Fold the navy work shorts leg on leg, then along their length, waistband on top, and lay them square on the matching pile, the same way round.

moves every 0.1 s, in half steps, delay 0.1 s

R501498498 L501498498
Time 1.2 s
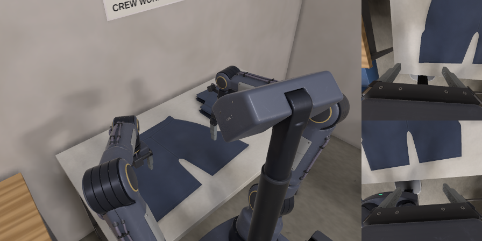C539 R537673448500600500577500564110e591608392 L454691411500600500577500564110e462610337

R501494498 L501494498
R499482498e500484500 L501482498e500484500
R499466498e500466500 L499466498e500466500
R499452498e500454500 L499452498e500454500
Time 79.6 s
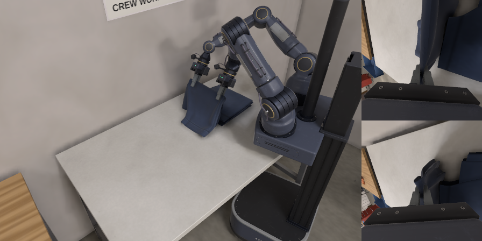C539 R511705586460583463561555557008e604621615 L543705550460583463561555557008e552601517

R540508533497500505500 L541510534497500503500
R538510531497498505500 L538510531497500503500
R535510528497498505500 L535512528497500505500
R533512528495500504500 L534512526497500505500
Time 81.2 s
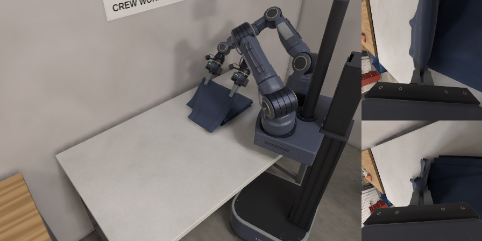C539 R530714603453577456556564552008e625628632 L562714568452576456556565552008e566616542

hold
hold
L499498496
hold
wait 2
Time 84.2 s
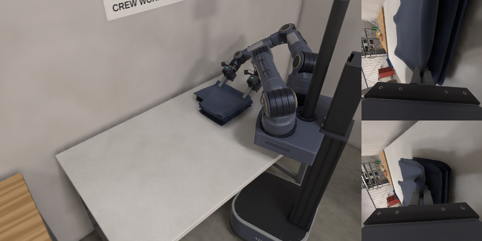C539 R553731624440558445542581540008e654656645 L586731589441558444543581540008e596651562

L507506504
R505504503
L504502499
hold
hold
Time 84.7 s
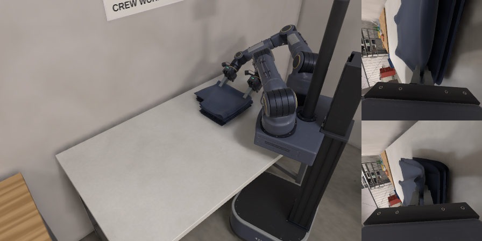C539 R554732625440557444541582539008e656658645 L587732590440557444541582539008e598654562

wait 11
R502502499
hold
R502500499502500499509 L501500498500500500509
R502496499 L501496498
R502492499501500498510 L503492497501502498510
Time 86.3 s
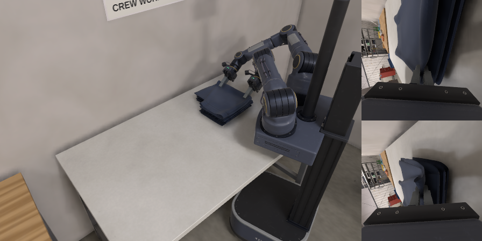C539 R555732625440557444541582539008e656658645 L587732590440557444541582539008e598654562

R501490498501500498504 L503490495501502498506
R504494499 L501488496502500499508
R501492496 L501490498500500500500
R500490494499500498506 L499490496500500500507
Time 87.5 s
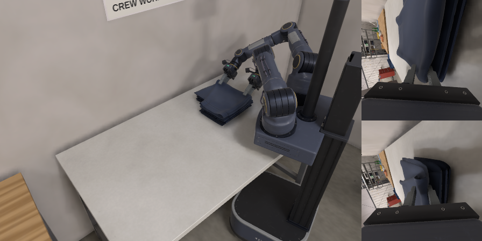C539 R555728625441559445543581540029e656653645 L588728590441559445543581540030e597650562

R521498515503500497500 L518498514503500497500
R521498515503500495500 L521498515505500495500
R521498515505500495500 L521500515505500495500
R519500516507500494500 L521500515507500494500
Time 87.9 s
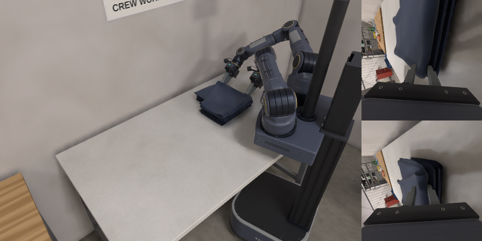C539 R559728629443562446545579542029e658651644 L592728594442562447546578542030e600652562

R521500517508500492500 L521500517506500492500
R521498517508500492500 L521498517508500492500
R524498518508500492500e505484496 L523500516508500492500
R521498517508500492500e505486496 L521500517510500491500
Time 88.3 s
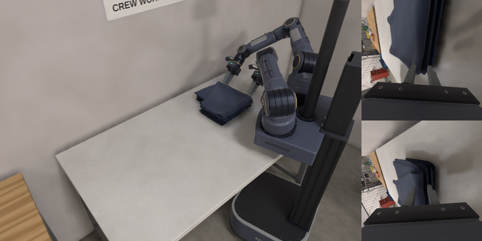C539 R563729633446568450550574546029e658647644 L596728598446567450550574546030e602654562

R518500514508500492500 L518500514508500492500
R515498510509500489504 L513498511510500491503
R512492507511500489500 L512494507511500489500
R507484504513500486508 L509484504513500486507
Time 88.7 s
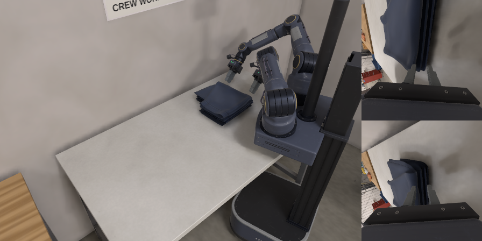C539 R567729636451574454554567550029e658643643 L599729601450574454554568550030e603653562

R507472504513500486500 L507472502513500486500e465454493
R507460502513500486512 L507460502513500486511
R507452504513500486500 L507452502512500484500
R507448502514500484504 L507448502512500484504
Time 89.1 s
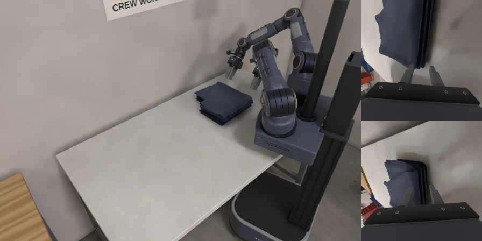C539 R568723637458582461560557556041e655632640 L601723602458582461560557556041e596643560

R504448501512500484500 L502450501513500486500
R502450499511500487503 L504452499513500486503
R503454495509500489500 L503454495509500489500
R502456493510500491504 L500454492508500492504
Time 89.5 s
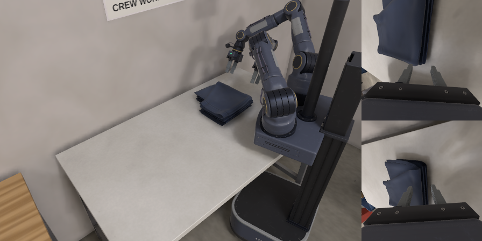C539 R569713638466589469566546560048e652620634 L602713603466589469566546560048e590632557

R503458487508500492500 L499456488506500492500
R500454484506500492503 L495456483508500492504
R499454480506500492500 L493456475506500492500
R497456476506498492504 L492456471506500492503
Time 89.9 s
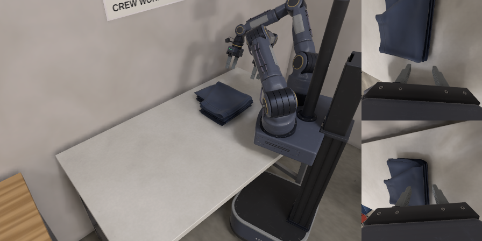C539 R569704636472592474568539562055e650612628 L601704601471592474568539562056e585623552

R499456473509500493500 L490456470506498492500e462460467
R498456469509500493504 L489456466508498492504e460458461
R497454466506500492500 L487454462509500493500e461458457
R496454462506500492503 L486452458507500494503
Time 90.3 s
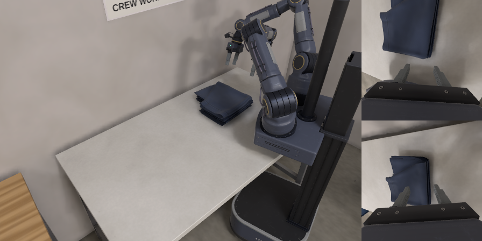C539 R569695631476595479570532564063e650605622 L599695595477595478570532564063e577613544

R496452462506500492500 L484454457506500492500
R496458464507500494500 L484460459504500493500
R498476478 L491476474
hold
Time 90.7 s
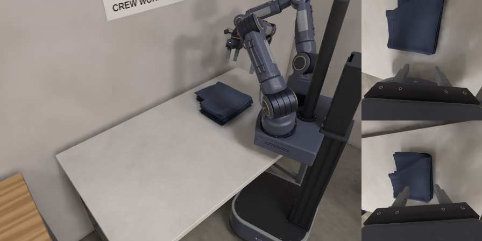C539 R568687624481597483571526565066e649599616 L596687587481597483571526565066e570604534

L502498499500500500500
hold
hold
hold
R498498494 L500498494
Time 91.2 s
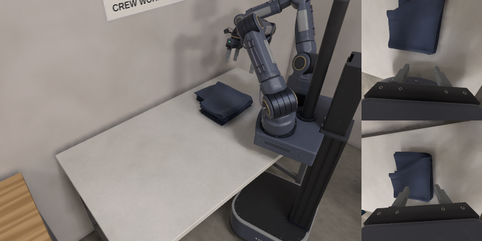C539 R568686624481597483571526565066e649599616 L596686587481597483571526565066e570604533

R498498492
hold
hold
hold
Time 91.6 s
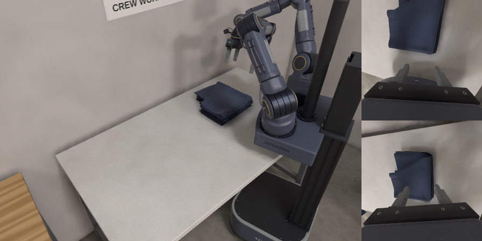C539 R568686623481597483571526565066e649598615 L596686586481597483571526566066e570603532

hold
hold
hold
hold
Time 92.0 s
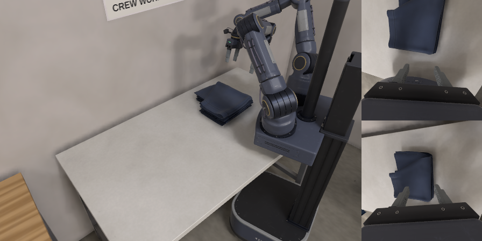C539 R568686623481597483571526565066e649598615 L596686586481597483571526566066e570603532

hold
hold
hold
hold
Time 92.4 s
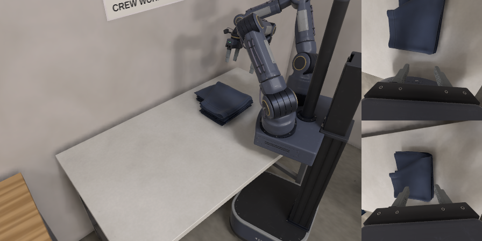C539 R568686623481597483571526565066e649598615 L596686586481597483571526565066e570603532

done
